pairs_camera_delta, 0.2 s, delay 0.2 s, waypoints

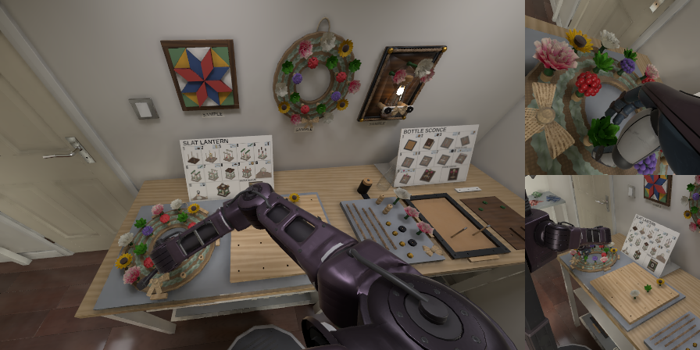R -311 284 603, 0 72 69, -71 -49 50, 37, tips 13 14 104, 20 65 105, 5 64 105, -8 36 47, -19 35 43. Base. Head -26 44. Camera 709, 0 -72 -70

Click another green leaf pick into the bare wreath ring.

position x=+1 y=-12 z=-11 rotation rx=-0.1 ry=-0.4 rz=-0.2 grip=+18 thumb thumb_x=+0 thumb_y=-9 thumb_z=+0 index index_x=+0 index_y=+8 index_z=+0 middle middle_x=+0 middle_y=+9 middle_z=+0 ring ring_x=+0 ring_y=-1 ring_z=+1 little little_x=+0 little_y=-1 little_z=+2 | base forward=+0 left=-1 turn_left=+0.0 | head pan=+0.7 tilt=-0.1
